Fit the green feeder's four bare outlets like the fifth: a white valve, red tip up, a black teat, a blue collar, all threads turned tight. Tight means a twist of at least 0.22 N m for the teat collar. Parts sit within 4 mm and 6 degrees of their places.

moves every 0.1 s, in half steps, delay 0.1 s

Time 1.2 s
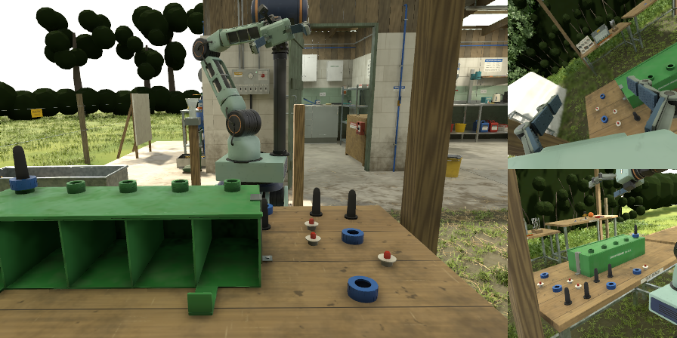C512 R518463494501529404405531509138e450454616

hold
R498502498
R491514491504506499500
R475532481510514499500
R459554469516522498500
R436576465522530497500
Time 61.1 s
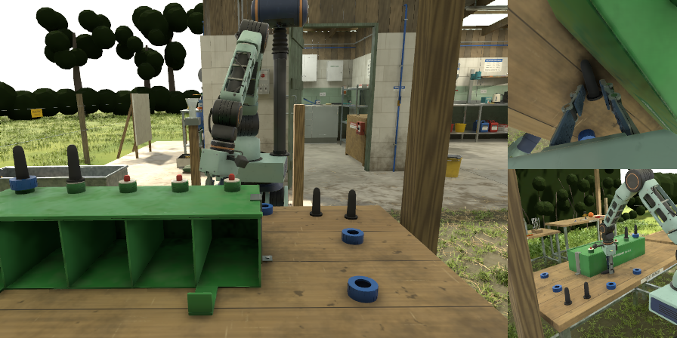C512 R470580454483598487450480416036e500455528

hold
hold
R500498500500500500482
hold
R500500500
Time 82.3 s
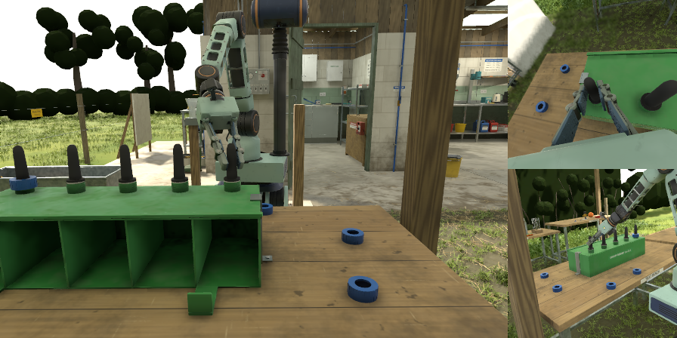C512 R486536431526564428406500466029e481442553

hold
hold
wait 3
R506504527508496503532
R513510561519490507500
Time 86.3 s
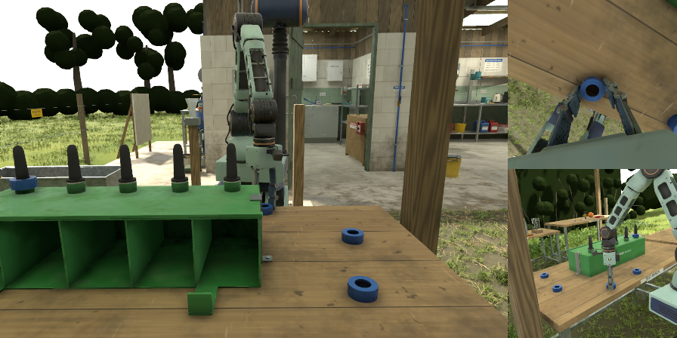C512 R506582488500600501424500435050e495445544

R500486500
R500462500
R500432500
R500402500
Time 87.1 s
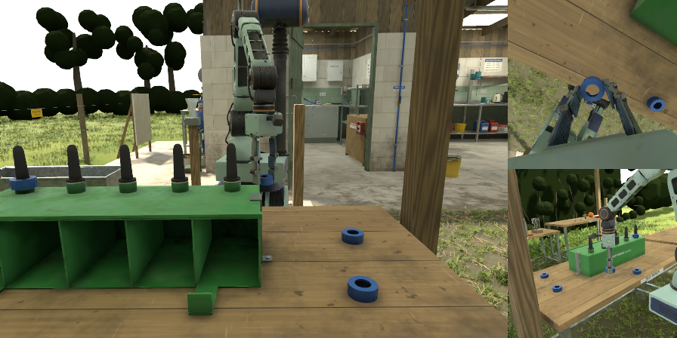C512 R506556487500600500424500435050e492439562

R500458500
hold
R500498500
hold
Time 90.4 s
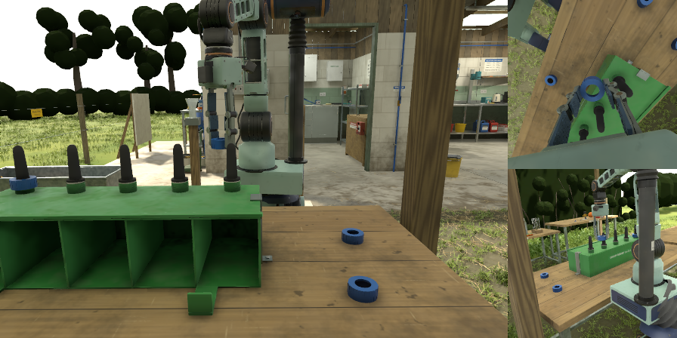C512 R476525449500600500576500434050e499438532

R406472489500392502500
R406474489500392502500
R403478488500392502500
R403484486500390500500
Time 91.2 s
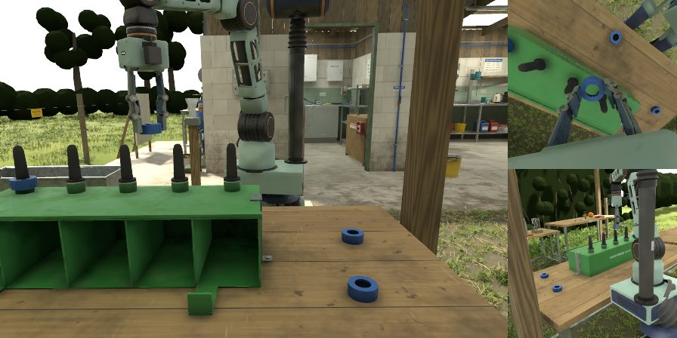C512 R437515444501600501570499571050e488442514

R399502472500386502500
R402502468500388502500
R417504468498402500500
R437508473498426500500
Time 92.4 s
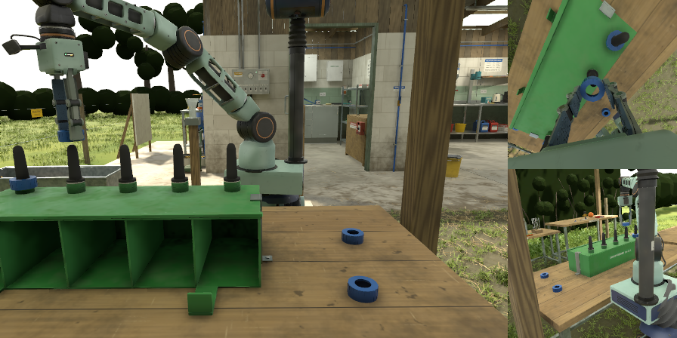C512 R397518431500600502425498567050e447467500

R502500498500498500500
hold
hold
R502520502
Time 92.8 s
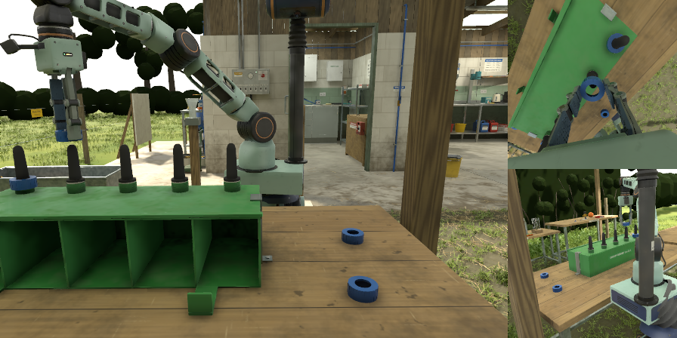C512 R396518431500600501424499565050e446468500

R502544502
R500564502
R500574500
R500570500
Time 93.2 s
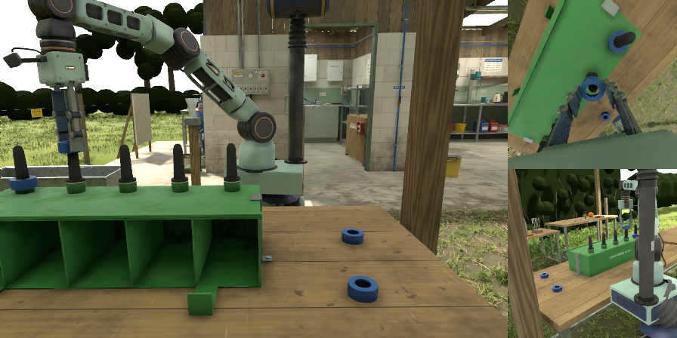C512 R396526431500600501424499565050e445467503

R500558498
R500542500
R500530500
R500522500
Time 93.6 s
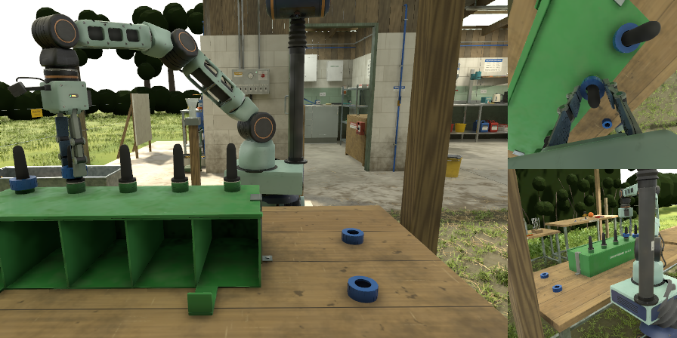C512 R396539431500600501424499565050e444468504

R500516498
R500508500
R500502500
hold
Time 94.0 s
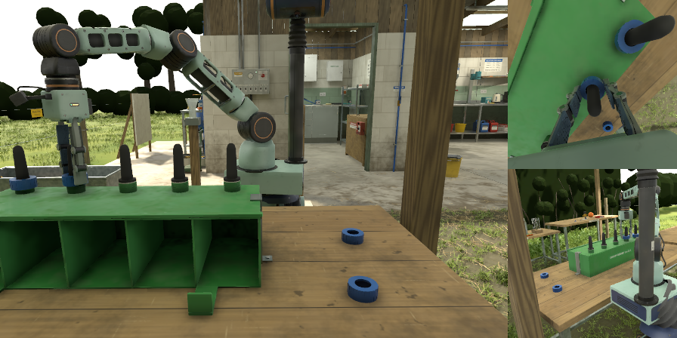C512 R396543431500600501424499565050e443468505

hold
R500504500
R500506500500508500500
R500506500498548498500
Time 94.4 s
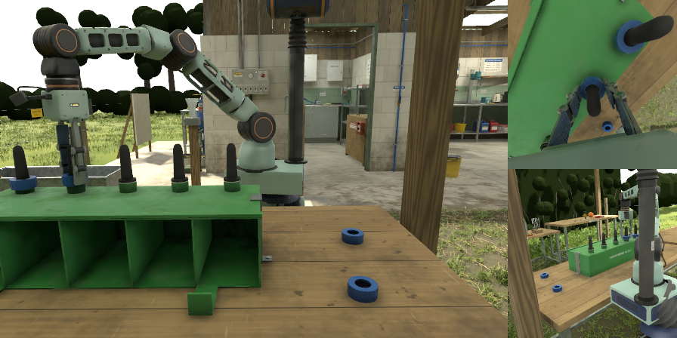C512 R396543431499600502424498565050e443468504

R502504500500594500500
R502504500500616500500
R502504498500618500500
R502502498500620500500
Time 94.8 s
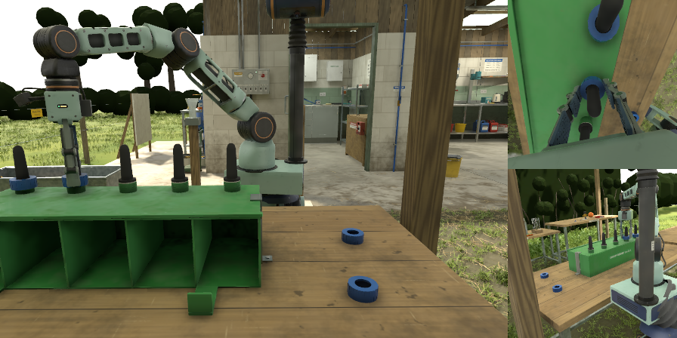C512 R396543431500600501470499596050e446467503

R502502498498618500500
R502502498498620500500
R502502498500618500500
R502502498500618500500
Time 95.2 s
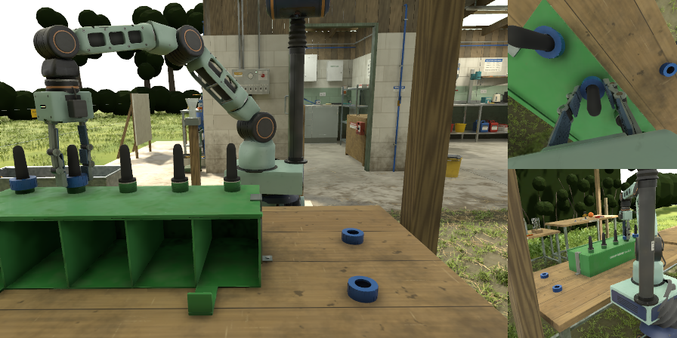C512 R396543431500600501545499589050e450465500

R502502498498620500500
R501502496500620500500
R499502496500618500500
R499502496500618500500e511498492
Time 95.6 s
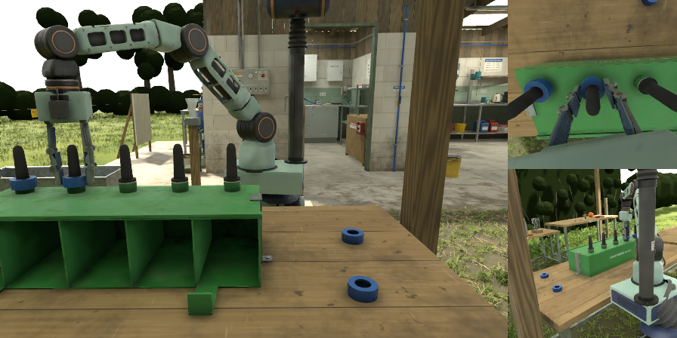C512 R396543431500600501598500521050e453464497

R499502496500618500500
R499502496500616500500
R499502496500618500500
R499502496500618500500
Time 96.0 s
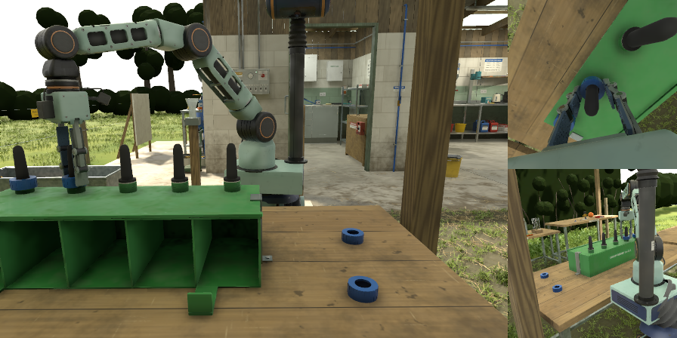C512 R397543431500600501571501430050e456464495

R498502498500618500500
R498502498500618500500
R498502498500620500500
R498502498500618500500
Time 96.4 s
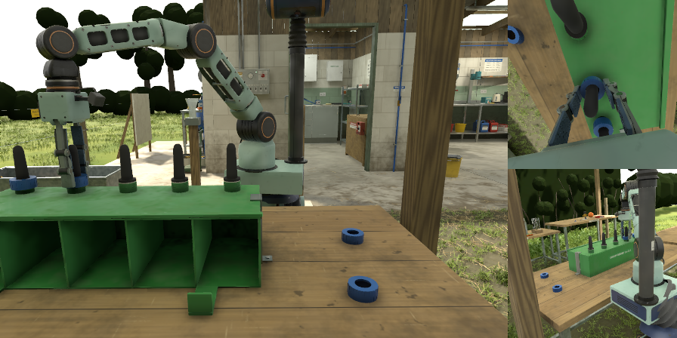C512 R397543431500600501491501400050e459464492

R498502498500618500500
R498502498500618500500
R498502498500620500500
R498502500500618500500
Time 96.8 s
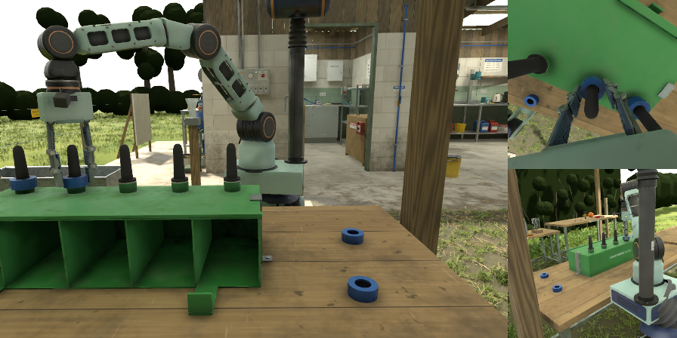C512 R397543431500600500417500444050e463464488

R500502500502618500500
R500502500502618498500
R500502500500610498500
R500502500500570498500
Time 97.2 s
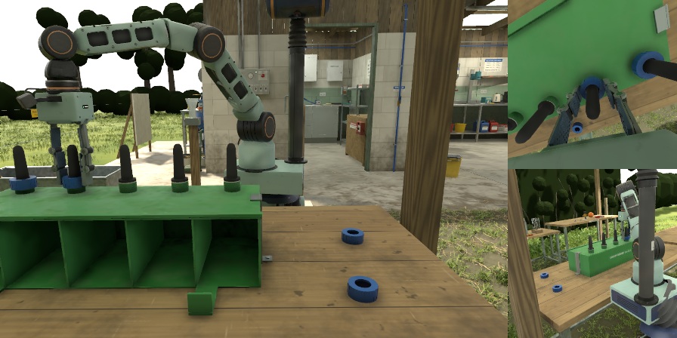C512 R397543431499600501401499517050e466466484

R500502500500524498500
hold
hold
R500502500500500500511
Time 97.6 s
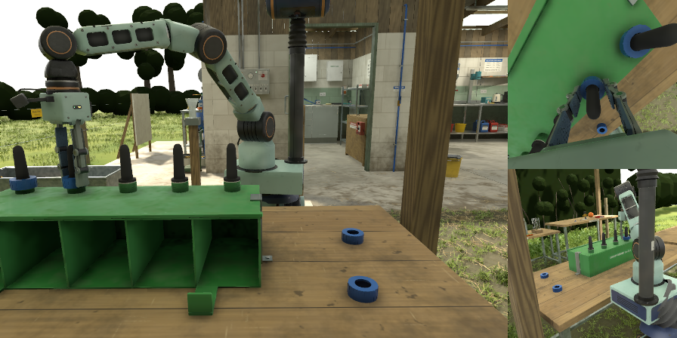C512 R397543431499600501417499556050e467466483

hold
hold
hold
R500498500500492500500
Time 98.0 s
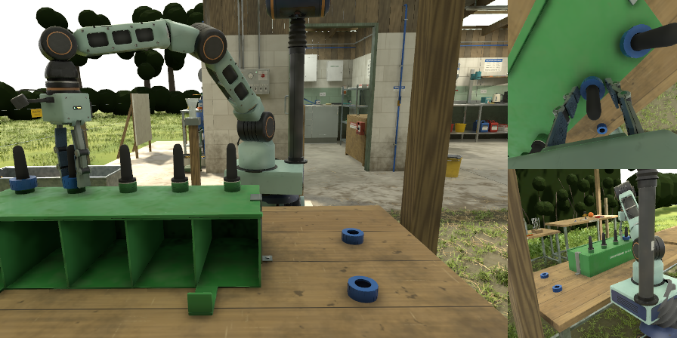C512 R397544431499600501417499556061e467466483

R500498500500452500500
R500498500500408500500
R500498500500388500500
R500500500500384500500
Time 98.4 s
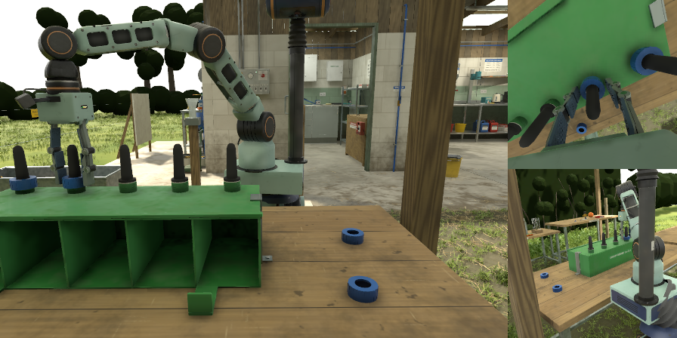C512 R397544431499600501401499514061e466466484

R500500500500382500500
R500500500500382500500
R500500500500384500500e481496521
R500500500500384500500
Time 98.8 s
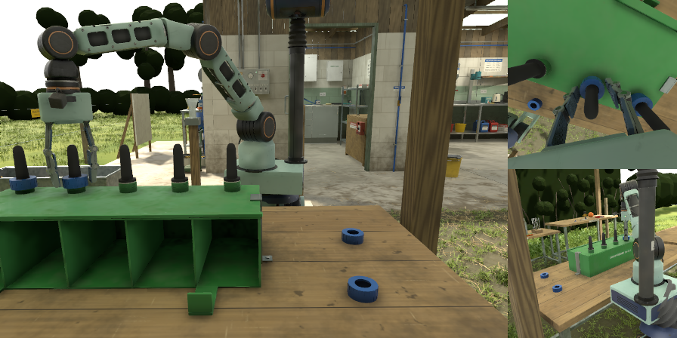C512 R397544431499600501426500433061e463464488

R500498500500382500500
R500498498500384500500
R500500500500384500500
R500502500500382500500
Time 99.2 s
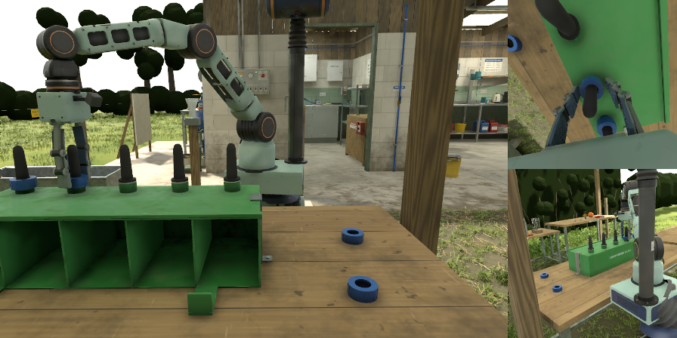C512 R397543431499600501493501400061e459464492

R500500500500382500500
R500500500500384500500
R500500500500382500500
R500500500500384500500
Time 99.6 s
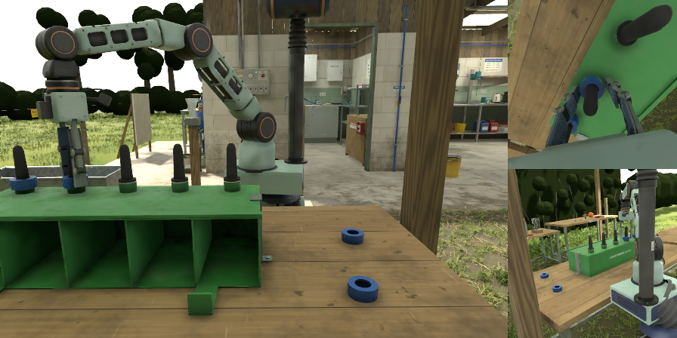C512 R396544431500600501579501439061e456464495

R500500500500386500500
R500500500500382500500
R500500500500384500500
R500500500500382500500
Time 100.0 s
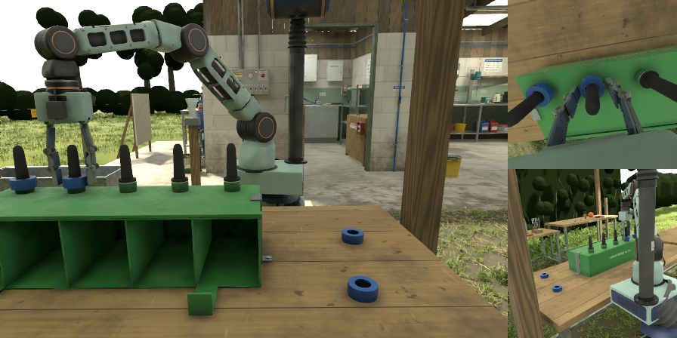C512 R396544431500600501600500510061e453464497

R500502500500384500500
R500502500500386500500
R500500500500384500500
R500498500500390502479e480506515
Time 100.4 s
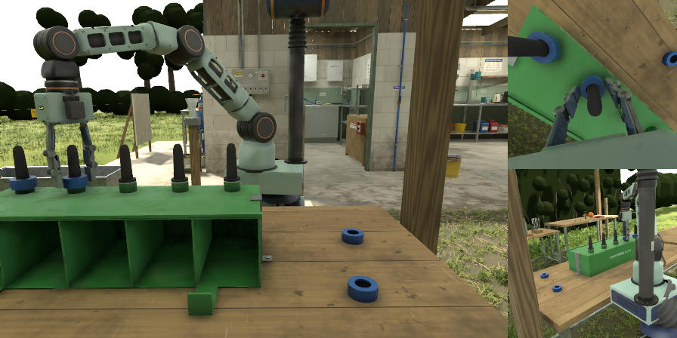C512 R396544431500600501547499588061e450465500

R500500500500432502500
R500500500500476500500
hold
hold
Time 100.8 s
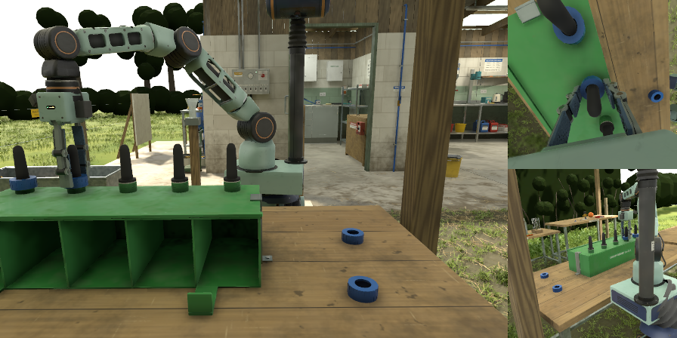C512 R396544431499600502507499600050e447466502

hold
R500500498498508500500
R500500498498548500500
R500502498500594500500
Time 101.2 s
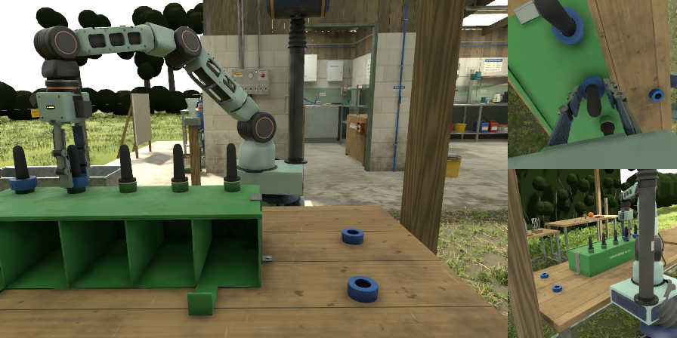C512 R396544431499600501509499600050e447466502

R500502498500616500500
R500502498498618500500
R500502498498616500500
R499502496500618500500
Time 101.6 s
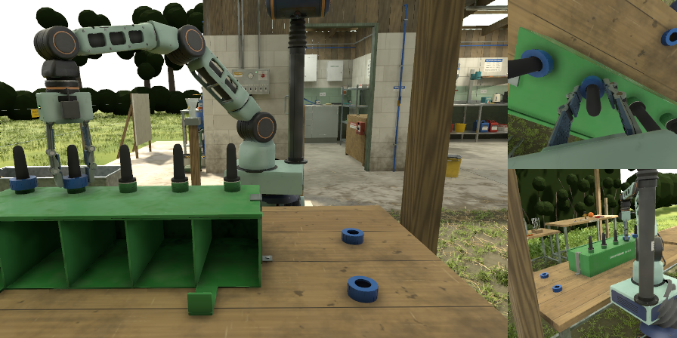C512 R396544431500600501582499557050e450465499

R499502496500616500500
R499502496498616502500
R500502498500616502500
R499502496500618500500
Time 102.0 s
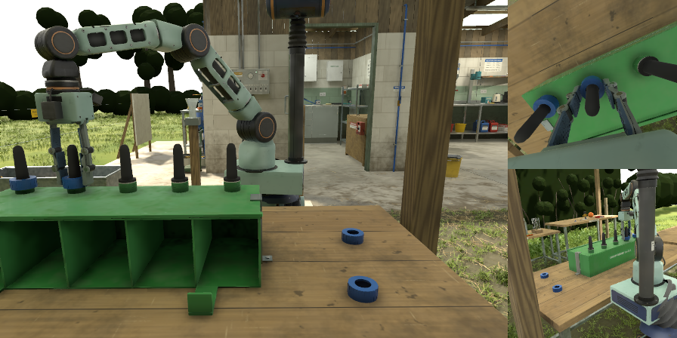C512 R396544431500600501596500474050e454464496

R499502496500616500500
R500502498500618502500
R500502498500618502500
R500502498500616500500
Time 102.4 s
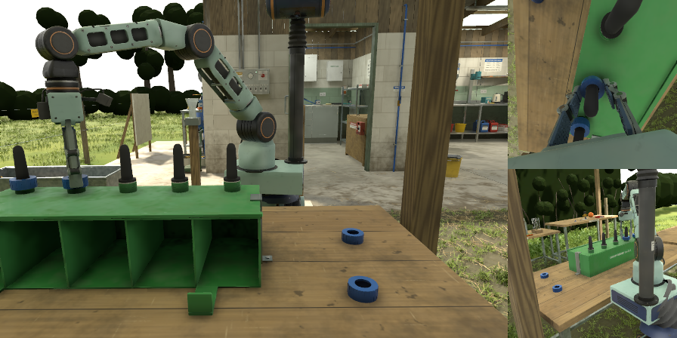C512 R396544431500600501542501409050e457464493

R500502498500616500500
R500502498500618500500
R500502498500618500500
R500502498500618500500e510504486
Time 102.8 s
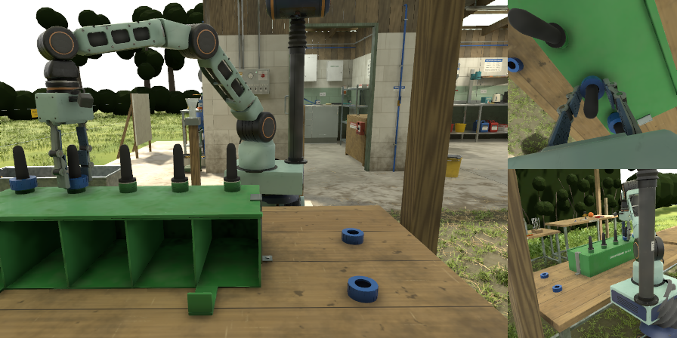C512 R397544431500600500457500410050e461464490

R500500498502616500500
R500500498502618500500
R500498498500616500500
R500496498500618500500
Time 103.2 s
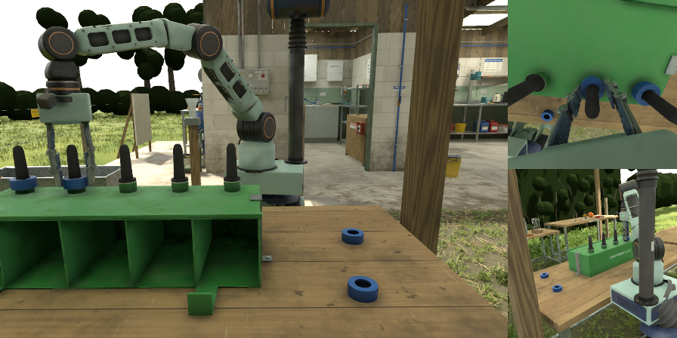C512 R397544431499600501407500464050e464465487

R500496498500616498500
R500494498500608498500
R500494498500568498500
hold
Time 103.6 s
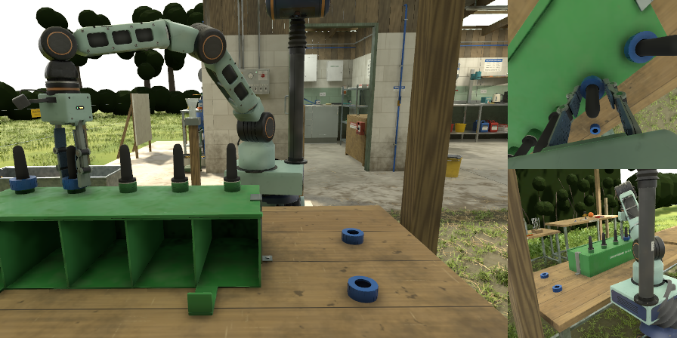C512 R397544431499600501415499552050e467466484

R500494498498504500500
hold
hold
R500494498498500500511
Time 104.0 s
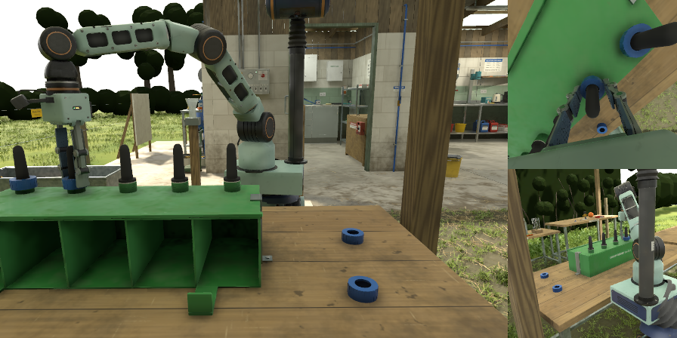C512 R397544431499600501417499556050e467467483

hold
hold
hold
R500500502500490500500
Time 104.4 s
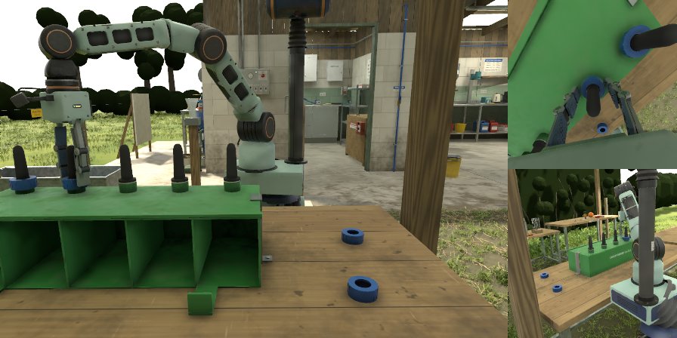C512 R397543430499600501417499556061e467466483

R500504502500450500500
R498508500500406500500
R500506500500384500500
R500500500500380500500
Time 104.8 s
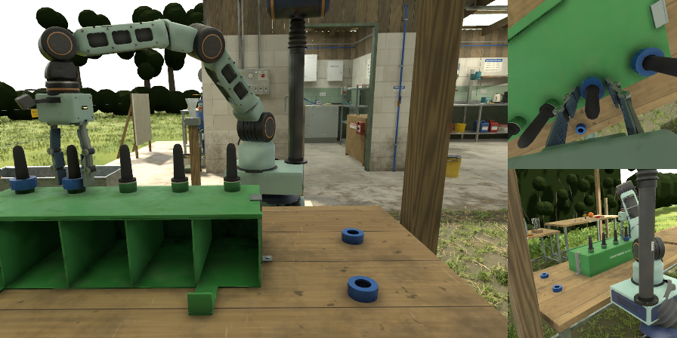C512 R396544431499600501403499523061e466466485

R500498500500380500500
R500500500500380500500
R500500500500380500500
R500500500500380500500
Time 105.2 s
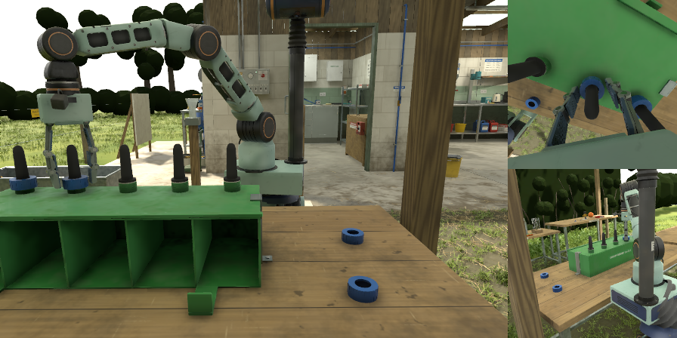C512 R397544431500600501428500430061e463465488

R500500500500380500500
R500500500500380500500
R500500500500380500500
R500500500500380500500e481498519
